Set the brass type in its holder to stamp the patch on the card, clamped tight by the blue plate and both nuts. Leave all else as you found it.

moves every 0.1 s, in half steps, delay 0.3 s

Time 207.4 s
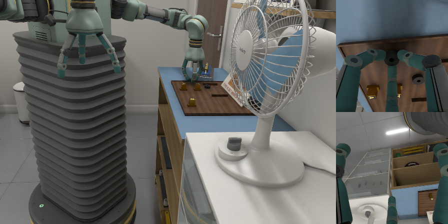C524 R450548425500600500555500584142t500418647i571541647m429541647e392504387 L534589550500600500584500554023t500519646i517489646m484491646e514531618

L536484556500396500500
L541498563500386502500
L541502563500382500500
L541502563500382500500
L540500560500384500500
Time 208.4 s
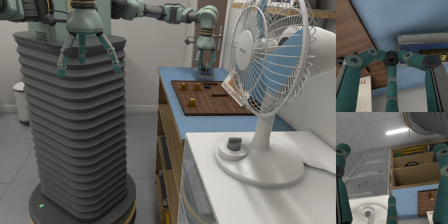C524 R450548425500600500555500584142t500418647i571541647m429541647e392504387 L549581571500600500464500593023t500519646i518489646m484491646e508526628

L508498515502470498500
L503498509500486500500i488509493m512506494
L500496502
hold
hold
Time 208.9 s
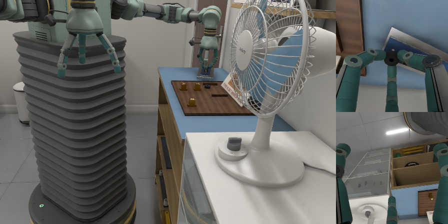C524 R450548425500600500555500584142t500418647i571541647m429541647e392504387 L553581578500600500429500570023t500519646i518489646m484491646e506525631

hold
L496500499500488500500
L498502502500478500500
L498504502500472500500
L498506502500474500500
L496506499
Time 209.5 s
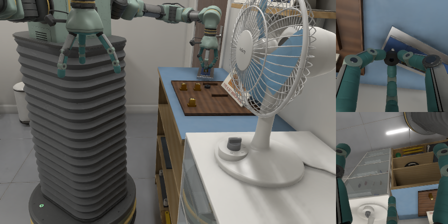C524 R450548425500600500555500584142t500418647i571541647m429541647e392504387 L553581578500600500425500566023t500519646i518490646m484491646e506525631

L496506499500492500500
L496506499
L498508500
L498510500
L496510497
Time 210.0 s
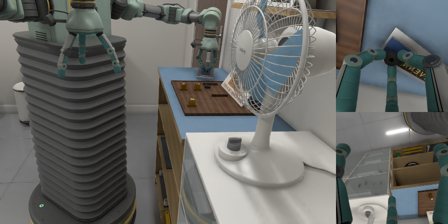C524 R450548425500600500555500584142t500418647i571541647m429541647e392504387 L553583578500600500417500555023t500519646i518490646m484491646e505526631

L496508497
L496506497500508500500
L496502497500550500500
L496498497500596498500i488507494
L496496497500632498500
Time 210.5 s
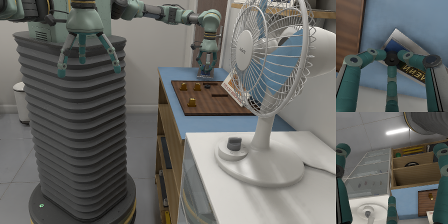C524 R450548425500600500555500584142t500418647i571541647m429541647e392504387 L553585578500600500416500555023t500520646i518490646m484491646e505527630

L496496497500646500500
L496496497500650500500
L498496500500650500500
L498496500500650498500
L498498500500650498500
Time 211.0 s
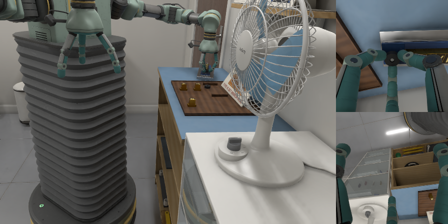C524 R450548425500600500555500584142t500418647i571541647m429541647e392504387 L553586578500600500478500598023t500520646i517490645m483492646e506526631

L498496500500650500500
L498496500500650500500
L498496500500650500500
L498496500500650500500
L498496500500650498500
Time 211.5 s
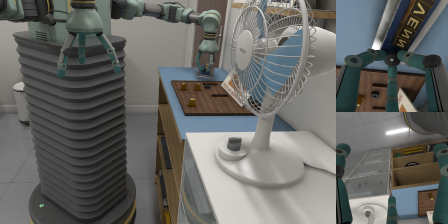C524 R450548425500600500555500584142t500418647i571541647m429541647e392504387 L553586578500600500578500563023t500519646i517490645m483491646e506524631

L498496500500650498500
L498496500500650498500
L498498500500650500500i491512495m514504494
L498498500500650500500
L498500500500650500500t500490496i494514495m516502494
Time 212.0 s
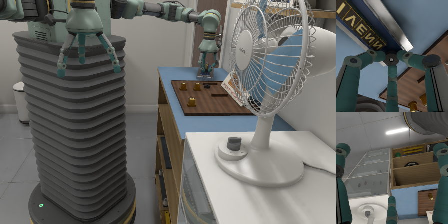C524 R449548425500600500555500584142t500418647i571541647m429541647e392504387 L553585578500600500591500459022t500519646i515487645m483492646e506523631

L498500500498650500500
L498498500498650500500
L500496500498650500500
L500496498500650500500
L500498498500650500500
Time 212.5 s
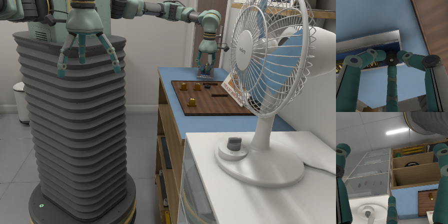C524 R450548425500600500555500584142t500418647i571541647m429541647e392504387 L553585578500600500504500400022t500518646i517490646m484491646e506522631

L500498498500650500500e507490495
L500496498500650498500
L500498498500642498500i490510494m517500493
L500500500498602500500
hold
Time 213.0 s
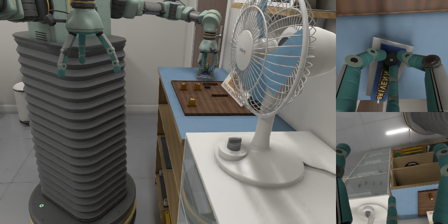C524 R449548425500600500555500584142t500418647i571541647m429541647e392504387 L553585578500600500412500452022t500518646i517490646m482494646e506521631

L498500498498518500500
Li488506495m514503494
hold
L499498496500492500500t500493497i490504496m510503496
L499488496500454502500t500498499i497502499m504501499
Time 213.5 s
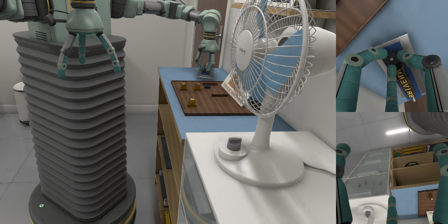C524 R450548425500600500555500584142t500418647i571541647m429541647e392504387 L553585579500600500400500506022t500519646i519493646m485490646e506519631

L499480496500408502500t500501500i500501500m499500500
L499480496498374500500m500501500
L496486497500362500500
L496492501500360500500i499499500m499500500
L496494501500360500500i499497500m498499500
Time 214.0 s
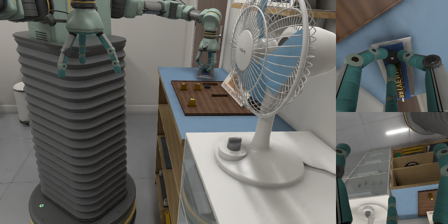C524 R450548425500600500555500584142t500418647i571541647m429541647e392504387 L553583578500600500403500475022t500519646i518494646m485490646e506519631

L498498502500360500500i500497501
L498498500500360500500t500501500
L498498500500360500500i500498501
L498496500500360500500
L496496499500360500500i500499500
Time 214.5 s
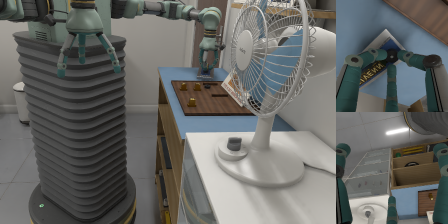C524 R449548425500600500555500584142t500418647i571541647m429541647e392504387 L553583578500600500472500404024t500520646i518491646m483490646e506520631

L496496499500360500500
L496498499500360500500
L498498500500360500500
L498498500500360500500
L498496500500360500500
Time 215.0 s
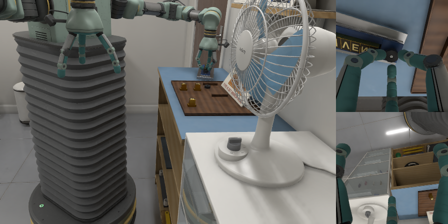C524 R450548425500600500555500584142t500418647i571541647m429541647e392504387 L553582578500600500569500427025t500521646i518490647m483489646e506521631

L498496500500362500500e502500498
L496498499500362500500
L498496500500360500500
L498496500500360500500
L498496500500360500500
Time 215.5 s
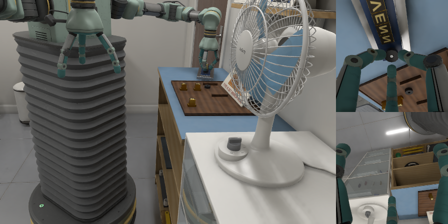C524 R450548425500600500555500584142t500418647i571541647m429541647e392504387 L553583578500600500598500522025t500521646i518490647m483489646e506522631

L496498499500360500500
L496498499500360500500
L496498499500360500500
L498500500500360500500
L498502500500368500500
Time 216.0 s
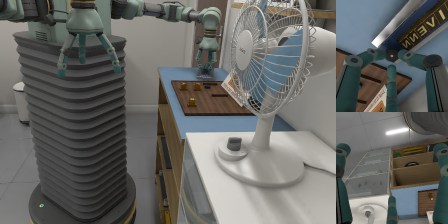C524 R450548425500600500555500584142t500418647i571541647m429541647e392504387 L553583578500600500531500595025t500521646i518490647m483489646e506523631

L498508500500406500500
L498508500
hold
Lt500500501
L496500499
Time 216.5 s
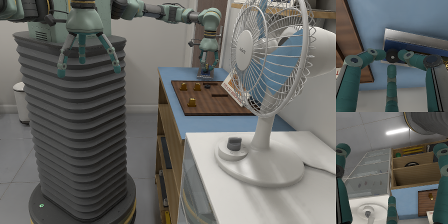C524 R450548425500600500555500584142t500418647i571541647m429541647e392504387 L553584578500600500444500583025t500521646i518490647m483489646e506525630

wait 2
Li496502500m503502500
Lm504503500
Li496503500m499500500
Lt500494498i496503498m504503498
L498498502t500490496i491505495m509506495
Lt500487494i487507492m514508492
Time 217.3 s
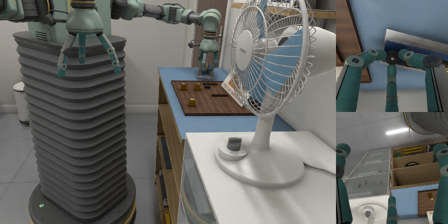C524 R450548425500600500555500584142t500418647i571541647m429541647e392504387 L553584578500600500442500582024t500522647i516490647m483490647e506526630

L498498502500506500500t500489495i488507493m512507493
L498500500500544500500t500494498i495503497m505503498
L498502502500590500500i496502498
L498502502500624500500i496503498m505503498
L498504502500638500500t500497499i494504497m506504497
L500504500500642500500t500496498i493505496m507504496
L500504500500642500500i492505496m509505496
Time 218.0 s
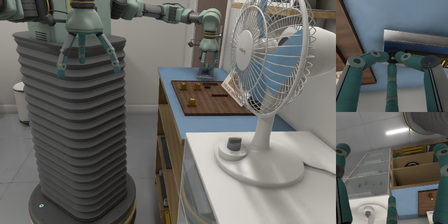C524 R449548425500600500555500584142t500418647i571541647m429541647e392504387 L553584578500600500460500592015t500515644i513492645m486492645e506525630

L500504500500642500500t500495497i491506495m510506495
L500504500500642500500
L500504500500642500500
L500504500500642500500
L502504500500642498500
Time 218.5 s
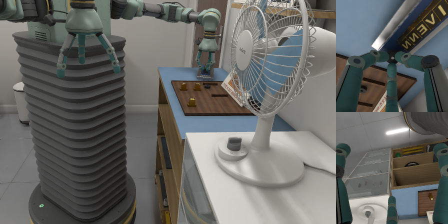C524 R449548425500600500555500584142t500418647i571541647m429541647e392504387 L553584578500600500558500582014t500515644i513492645m487492645e506524631

L502504500500642498500
L500504498500642498500
L500504498500642500500
L500504498500642500500
L500504498498642500500
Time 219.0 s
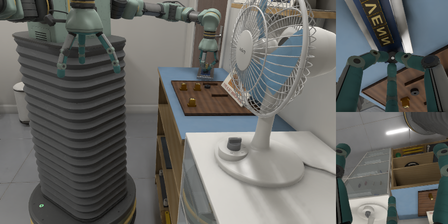C524 R449548425500600500555500584142t500418647i571541647m429541647e393504387 L553584578500600500600500492015t500515644i513492645m487492645e506523631

L501504496498642500500
L499504496498642500500
L499504496500642500500t500494498
L499504496500642500500
L499506496500642500500
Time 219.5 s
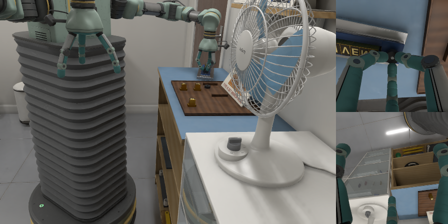C524 R449548425500600500555500584142t500418647i571541647m429541647e393504387 L553584579500600500544500410014t500514644i512491645m486493645e506522631

L498506498500642500500
L498506498500642500500
L498506498500642500500
L498506498500642500500
L496506497500634500500
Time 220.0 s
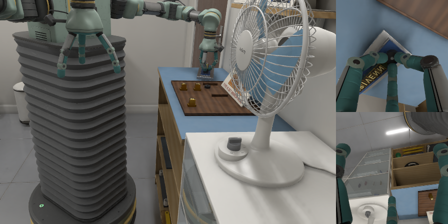C524 R449548425500600500555500584142t500418647i571541647m429541647e393504387 L553584578500600500445500417014t500513644i511489645m486493645e506521631

L496506499500596500500
hold
hold
hold
hold
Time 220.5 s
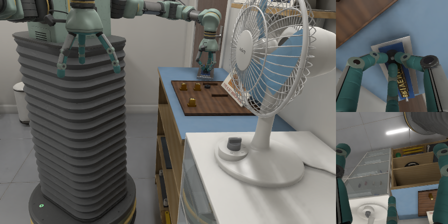C524 R449548425500600500555500584142t500418647i571541647m429541647e392504387 L553584578500600500400500498014t500514644i511490645m485494645e506520631

L498494500498456500500t500496498i493508495m510504495
L498486500498410500500t500501500i498505498m505501498e505494497
L498484500498372500500t500505502i504501501m499498501
L496486497500362500500t500506503i506499502m496497502
L494490499500360500500m495497502
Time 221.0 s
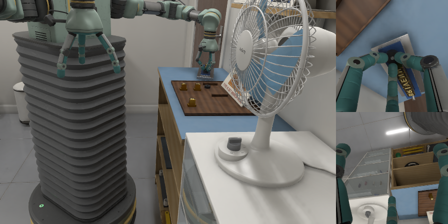C524 R449548425500600500555500584142t500418647i571541647m429541647e392504387 L553584578500600500400500501014t500514644i512490645m486493645e506520631

L496496499500360500500t500503501m497498501
L498496500500360500500
L498498500500360500500
L498498500500360500500
L498498500500360500500
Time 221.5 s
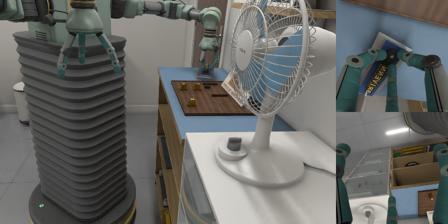C524 R449548425500600500555500584142t500418647i571541647m429541647e392504387 L553582578500600500444500417024t500520647i517490647m483490647e506520631

L496496499500360500500
L496496499500360500500
L496496499500360500500
L498498500500360500500
L498498500500360500500
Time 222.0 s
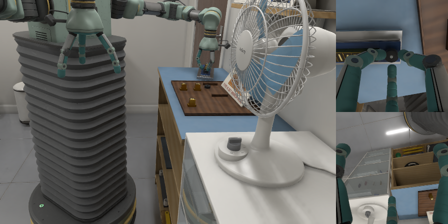C524 R450548425500600500555500584142t500418647i571541647m429541647e392504387 L553583578500600500543500410025t500521647i518490647m482490647e506521631

L498498500500362500500
L498498502500362500500
L498496500500360500500
L498496500500360500500e502500498
L496496499500360500500
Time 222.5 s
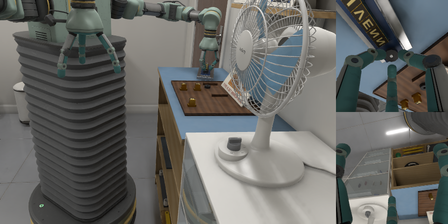C524 R450548425500600500555500584142t500418647i571541647m429541647e392504387 L553583578500600500600500491025t500521647i518490647m482490647e506522631

L496496499500360500500
L496496499500360500500
L498498500500360500500
L498498500500360500500
L498500500500360500500
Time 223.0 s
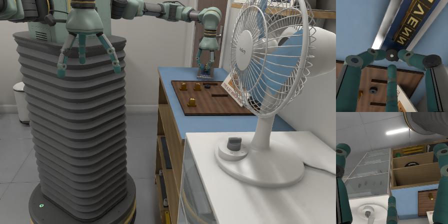C524 R450548425500600500555500584142t500418647i571541647m429541647e392504387 L553582578500600500567500574025t500521647i518490647m482490647e506523631

L498504500500368500500
L498508500500406500500
L496512499
hold
hold
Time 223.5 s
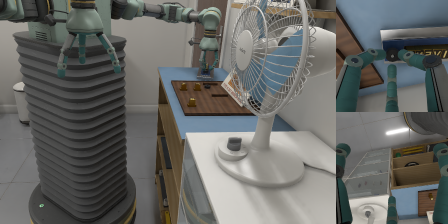C524 R450548425500600500555500584142t500418647i571541647m429541647e392504387 L553583578500600500470500595025t500521647i518490647m482490647e506525631

hold
Li496502500m504502500
Li495503500
Lm501500500
Lt500496499i496502498m504502498
Lt500492497i491505495m509505495
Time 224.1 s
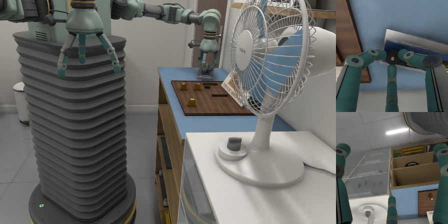C524 R450548425500600500555500584142t500418647i571541647m429541647e392504387 L553585578500600500442500582024t500521647i517490647m483490647e506525630

Lt500490496i489506493m512507494
L498498502500506500500t500494498i494504497m507504497
L498500502500546500500
L498502502500590500500i495503498m505503498
L498504502500624500500t500498499i494504497m506503497
L498504502500636500500t500497498i493504496m508504496
L498504502500640500500t500496498i492505496m509504496
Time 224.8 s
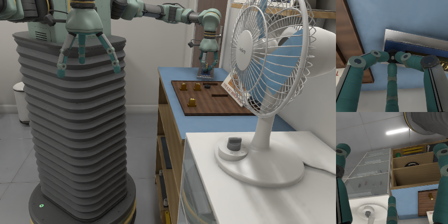C524 R449548425500600500555500584142t500418647i571541647m429541647e392504387 L553584578500600500453500588014t500515645i512493645m486493645e506525630

L500504502500642500500t500495498i491505495m510505495
L500504502500642500500t500494498i490506495
L500504502500642498500t500494497i489506494m511506494
L500504500500642498500
L500504500500642498500
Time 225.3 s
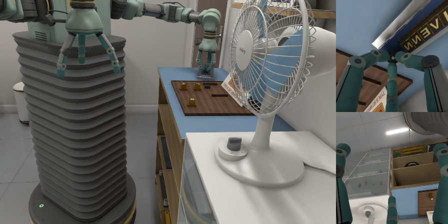C524 R449548425500600500555500584142t500418647i571541647m429541647e392504387 L553584578500600500549501587014t500515645i513493645m487493645e506524631

L502504500500642498500
L502504500500642498500
L502504498500642498500
L502504498500642500500
L500504498500642500500
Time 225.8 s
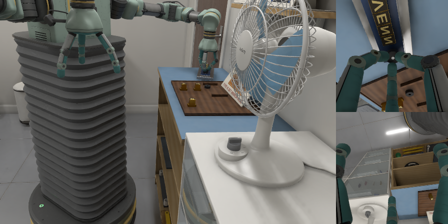C524 R449548425500600500555500584142t500418647i571541647m429541647e393504387 L553584578500600500600500502014t500515644i513493645m487493645e506523631

L501504496500642500500
L501504496498642500500
L501506496498642500500
L499506496498642500500
L499506496498642500500
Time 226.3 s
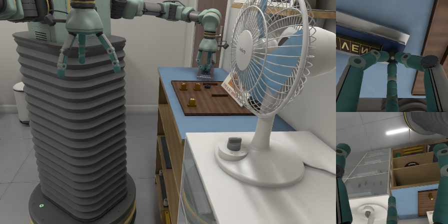C524 R449548425500600500555500584142t500418647i571541647m429541647e393504387 L553584579500600501562501421014t500514644i513493645m487493645e506522631

L499506496498642500500
L497506495500642500500
L497506495500642500500
L497506495500642500500
L496506497500642502500
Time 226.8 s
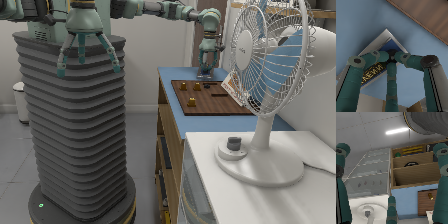C524 R449548425500600500555500584142t500418647i571541647m429541647e393504387 L553584579500600500454500411014t500514644i512492645m487493645e506521631

L496506497500634502500
L496506497500596502500
L496504497498552500500
hold
hold
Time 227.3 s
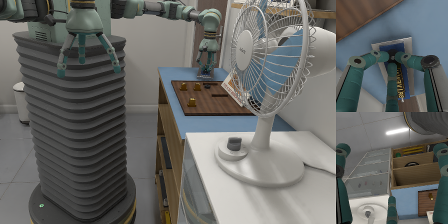C524 R449548425500600500555500584142t500418647i571541647m429541647e392504387 L554584578500600500400500492014t500515644i512493645m487493645e506520630

hold
L494494499500454502500m511506494
L494484499500408502500t500497499i493504496m508504496
L494482499500372502500t500502501i500500499m501500499e505494497
L496484497500362500500t500506502i505497501m496498501
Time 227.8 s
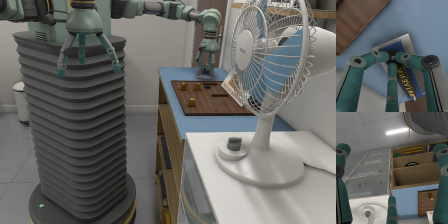C524 R449548425500600500555500584142t500418647i571541647m429541647e392504387 L554584578501600500400501505014t500515644i512493645m487493645e506520631

L494488497500360500500m494497502
L496494499500360500500
L498498500500360500500
L500498502500360500500
L498498500500360500500
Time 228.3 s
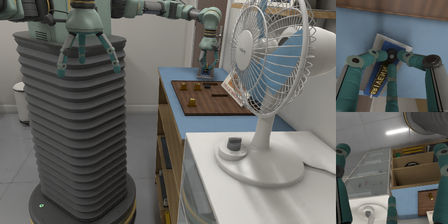C524 R449548425500600500555500584142t500418647i571541647m429541647e392504387 L553582578500600500436500423022t500519646i516491646m484491646e506519631

L498496500500360500500
L496496499500360500500
L498496500500360500500
L498498500500360500500
L498498500500360500500
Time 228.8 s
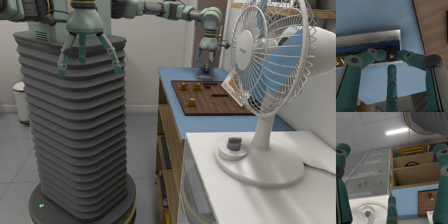C524 R450548425500600500555500584142t500418647i571541647m429541647e392504387 L553582578500600500533500406025t500520646i517490646m482490647e506521631

L498498500500360500500
L496496499500360500500
L496498499500360500500
L496496499500360500500
L498498500500360500500
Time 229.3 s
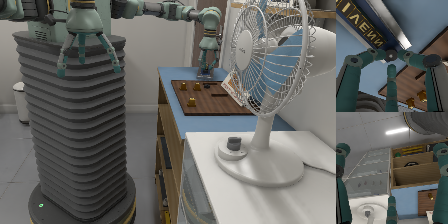C524 R450548425500600500555500584142t500418647i571541647m429541647e392504387 L553582578500600500598500481025t500520646i517490646m482490647e506522631

L498496500500362500500
L498498500500362500500
L496498499500360500500e505504495
L496498499500360500500
L496496499500360500500
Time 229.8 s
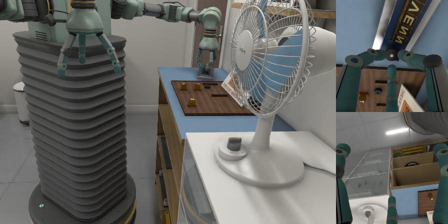C524 R450548425500600500555500584142t500418647i571541647m429541647e392504387 L553582578500600500567500575025t500520646i517490646m482490647e506523631

L498498502500360500500
L498504500500368500500
L498510500500406500500
L498512500
L498510502498484500500
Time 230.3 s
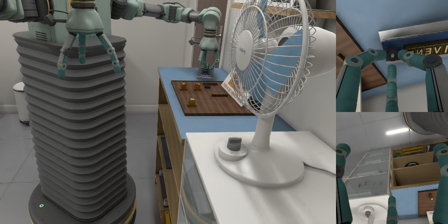C524 R450548425500600500555500584142t500418647i571541647m429541647e392504387 L553583578500600500470500595025t500520646i517490646m482490647e506524631

hold
hold
Lt500500501
hold
Lt500501501i497502501m504502500
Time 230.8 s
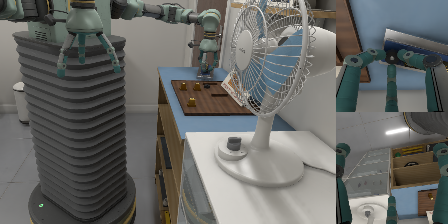C524 R450548425500600500555500584142t500418647i571541647m429541647e392504387 L553585578500600500442500581025t500520646i517490646m482490647e505526631

Lt500501500m505503500
Li501500500m503501500
L496498499t500494498i495503497m505503497
Lt500489496i490506494m510506494
L496498499t500490496
L498498500500508500500t500494498i494503498m507504497
L498498500500546500500i496503498m507503497
L498502500502592500500i496502498m505502498
L498502500502626500500t500498499i495503497m506502497
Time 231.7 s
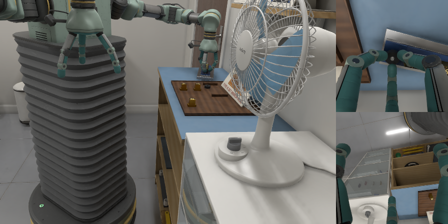C524 R450548425500600500555500584142t500418647i571541647m429541647e392504387 L553585578500600499442500581020t500519646i515491645m484491646e505526631

L498502500500638500500t500497499i494504497m507503497
L498502500500640500500t500496498i493504496m508504496
L498502500500640500500t500495498i492505496m509504496
L498504500500642498500i490506495m510505495
L498504500500642500500t500494497m511505494
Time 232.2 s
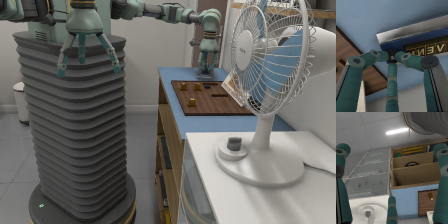C524 R449548425500600500555500584142t500418647i571541647m429541647e392504387 L553584578500600500500500600014t500515645i513492645m486493645e506525630

L498504502500642500500
L500504500500642500500
L500504500500642500500
L500504500500642498500
L500504500500642498500
